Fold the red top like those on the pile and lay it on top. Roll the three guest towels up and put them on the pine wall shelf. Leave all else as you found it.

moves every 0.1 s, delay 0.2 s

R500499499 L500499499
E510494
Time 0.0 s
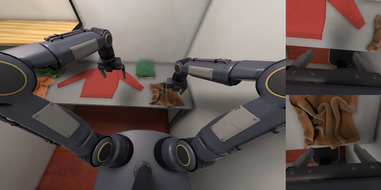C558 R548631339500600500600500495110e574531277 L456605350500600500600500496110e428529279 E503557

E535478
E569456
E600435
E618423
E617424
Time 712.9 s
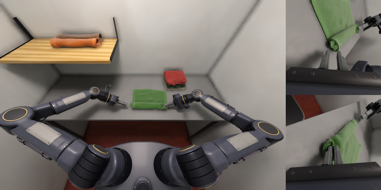C552 R542655345417556500448423538004e629605279 L467650346580559501550434444019e374590287 E500552

L501499499537529501500
L501499500536528501500
L500499500535527501500
L500499499535527500500
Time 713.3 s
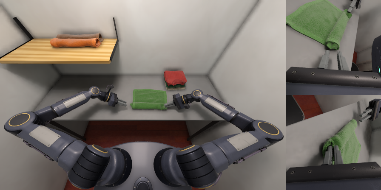C552 R542655345417556500448423538004e629605279 L467650346580560500518476405022e372600286 E500552

L500499499533525500500e498527499
L501500499532524500500
L501500499530522500500
L502500499529522500500
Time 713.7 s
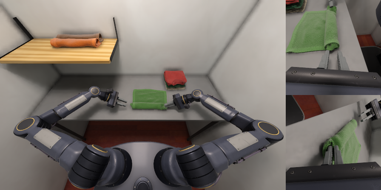C552 R542655345417556500448423538004e629605279 L467650346580560500478529407022e371610286 E500552

L503500500529521500500
L506500500528521499500
L507500500526520499503
L508500500526519499500
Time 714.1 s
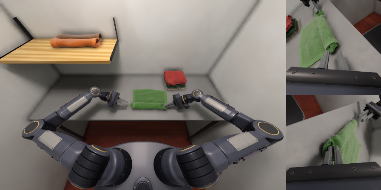C552 R542655345417556500448423538004e629605279 L469650347580560500454561435022e372618286 E500552

L509500501525518499500e506521505
L509501500525518499500
L507501500519514500500
L503500500510507500500
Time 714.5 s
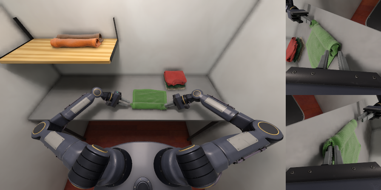C552 R541655345417556500448423538004e629605279 L472651347581559500443578474025e374626288 E500552

hold
hold
hold
hold
hold
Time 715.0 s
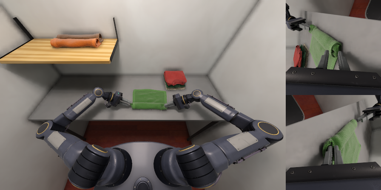C552 R541655345417556500448423538004e629605279 L473651347581559500442579479025e375628289 E500552

L504498500501501496500
L508496501502501493500
L510497501502501493500
L509498501502501494500
L508500500501501495500
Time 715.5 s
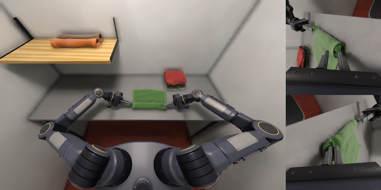C552 R541655345417556500448423538004e629605279 L476650348585552500449584482025e376632289 E500552

L507501499501500496500
L506503499500500497500
L506504499500500498500
L507503499
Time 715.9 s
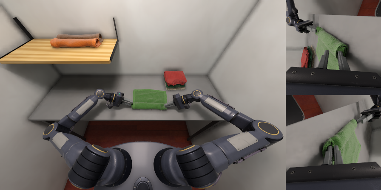C552 R541655345417556500448423538004e629605279 L478651348588548500453587483025e377636289 E500552

L510501499
L512501499499499500500
L512501499
L510501498498499500500
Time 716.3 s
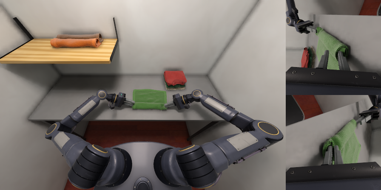C552 R541655345417556500448423538004e629605279 L483652348588547500454587482025e379636291 E500552

L507501499497499500496
L503502499496498501500
L500503499495497502493
L499503498493495503500
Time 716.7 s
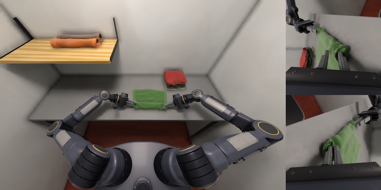C552 R541655345417556500448423538004e629605279 L485653348588548500454586478023e379636293 E500552

L498504499491495504496e498493502
L498504499492495504500
L499503499494497503500
L500501498497498502500
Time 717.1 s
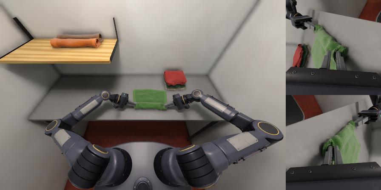C552 R541655345417556500448423538004e629605279 L485654348585552500451580464014e379632293 E500552

hold
L500499499
L500499499500500500487
hold
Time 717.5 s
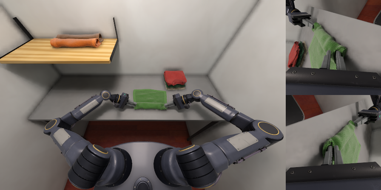C552 R541655345417556500448423538004e629605279 L485655347585553500451578462014e379631294 E500552

hold
hold
hold
hold
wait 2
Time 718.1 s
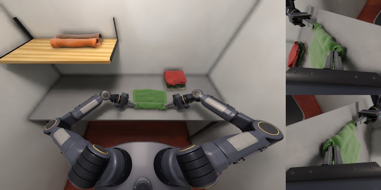C552 R541655345417556500448423538004e629605279 L485655347585553500451578462003e379631294 E500552

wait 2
R502497499494504501500 L496497499494496498500
R505494500487508503500 L493494499487492497500
R506493500483511504500 L491493499482489497500
R506494500481512504500 L492494499481489498500
R505494499480512504500 L493494499480488498500
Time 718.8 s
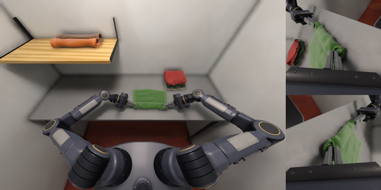C552 R543653346415553500455428553004e629603279 L483653347586551500457573447003e377629292 E500552

R505494500479512504500 L495494499479488498500
R503495500478513503500 L496495499478488497500
R502496499477513503500 L497496500477488497500e498493499
R500496499476513503500 L498496500476487498500e498493499
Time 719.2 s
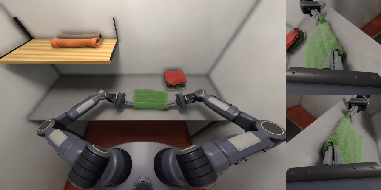C552 R545651346413549500468443576004e629600278 L481651347587549500468557424003e375625290 E500552

R500496499475513503500 L499496499475487498500
R500496500474513503500 L500497498474487498500
R500497499473514503500 L499497499473486498500
R500497499472514502500 L499497499472486498500
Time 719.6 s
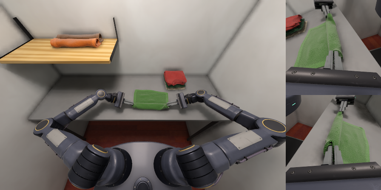C552 R545650346411545500486472595004e628595279 L480650347589545500486528405003e374622290 E500552

R500497499471514502500 L500497499471486498500
R500497499469514502500 L500497499469486498500
R501498499469514502500 L500497500469486498500
R500497499467514502500 L499498499468485498500
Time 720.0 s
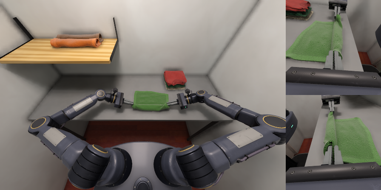C552 R545649346409542500508518598004e626590281 L480649347590543500508482402003e374615291 E500552

R500498499466515502500 L499498499467485498500
R500498499465515502500e496493504 L500498499466485498500e501487502
R500498499465515502500e493489507 L500498499464485498500
R500499499463515502500 L500499499462484498500
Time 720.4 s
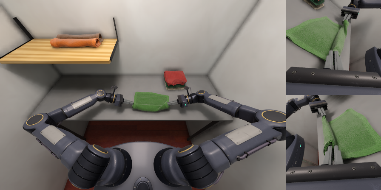C552 R545648346408539500526560576005e624585283 L480648347592540500526440424003e374609291 E500552

R500499499465514501500 L500499499465485498500
R500499499476510501500 L500499499477490499500
hold
R500499499498501500500
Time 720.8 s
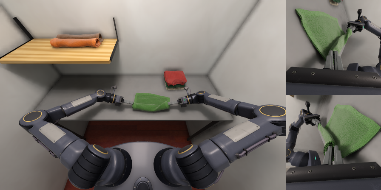C552 R545648346407537500535586538005e620580286 L480648347593538500535414463003e375603292 E500552

hold
hold
L499505502503502506500
L499511505507503511500
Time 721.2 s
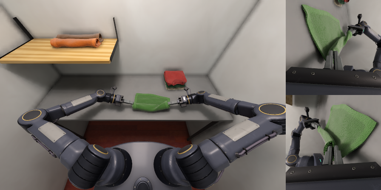C552 R545648346407537500535587534005e620579286 L480648347593538500535413466003e375602292 E500552

L500512506508504513500
L499510505507503512500
L499507503505503509500
L499505502503502506500
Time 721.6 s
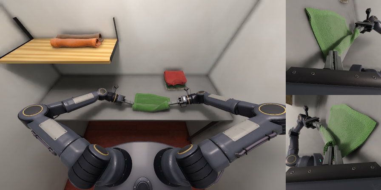C552 R545648346407537500535587534005e620579286 L480652349586552500546423456003e378595297 E500552

hold
L499501500501500501514
hold
L499499499
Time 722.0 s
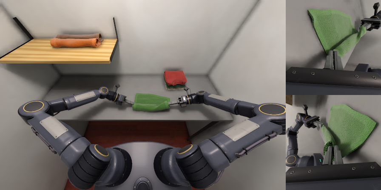C552 R545648346407537500535587534005e620579286 L480654350583556500549427453003e380593298 E500552

hold
L499499499500500500509
L495498498503502500500
L490497498507504499509
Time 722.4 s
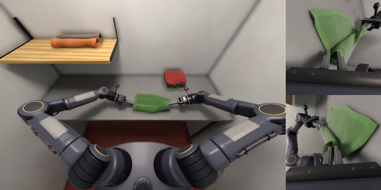C552 R545648346407537500535587534005e620579286 L479654350583556500549427453026e380593298 E500552

L487496497511507498500
L488496496515510498507
L492497496518512499500
L496498495520513499506
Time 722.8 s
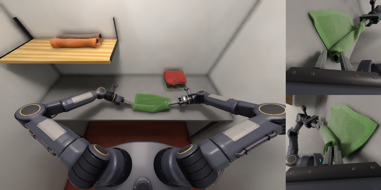C552 R545648346407537500535587534005e620579286 L475653350584555500543434439042e377596294 E500552

L499499494523515498500
L499499494526516498508e493524492
L499500494529518498500e493527491
L499500493533520498507e494528491
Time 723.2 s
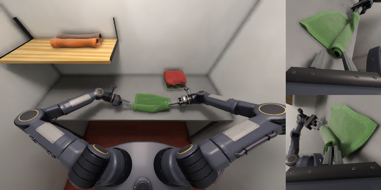C552 R545648346407537500535587534005e620579286 L474652348585553500527457414056e374603290 E500552

L500500492536522498500e494529489
L500499492537521498500e497528491
L500500495524514499500e498518494
Le500508499
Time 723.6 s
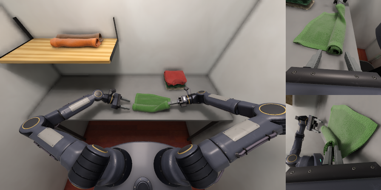C552 R545648346407537500535587534005e620579286 L474653345586550500498504400063e372614286 E500552

L500498499
hold
L501500499500500501500
L506503498505503503500
